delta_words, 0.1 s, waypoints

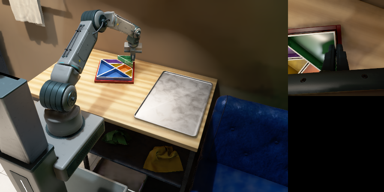R -42 766 1348, -2 97 24, 100 1 1, 3. Base. Camera 834, 3 63 78, 100 -4 0

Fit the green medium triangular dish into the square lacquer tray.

R down 6 tipaway 1 tipright 1 close 3 B500500500
